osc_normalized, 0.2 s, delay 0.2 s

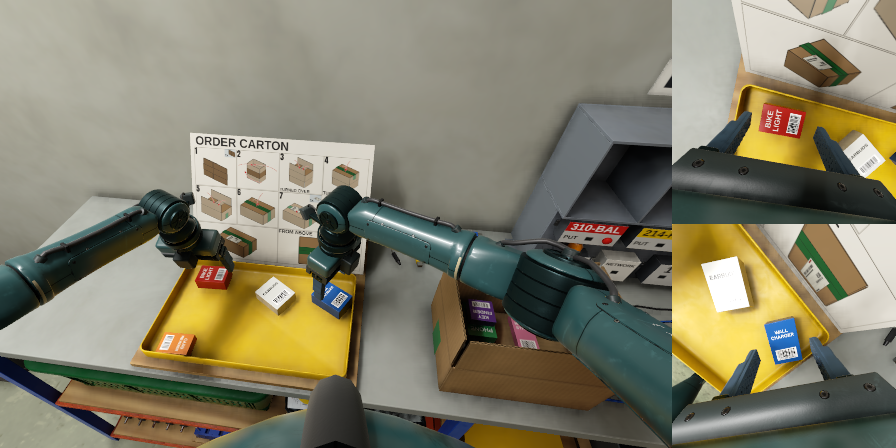R 521 9 98, 6 8 -99, 81 -59 0, 70. L 575 280 83, 24 -3 -97, -9 -100 0, 87. Base. Head 0 44. Camera 111 0 656, 72 0 -70, 0 -100 0

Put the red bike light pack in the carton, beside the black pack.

[0.000, 0.000, -0.102, 0.000, 0.000, 0.000, -0.26, 0.002, -0.006, -0.094, 0.000, 0.000, 0.000, -0.58, 0.000, 0.000, 0.000, 0.000, 0.000]
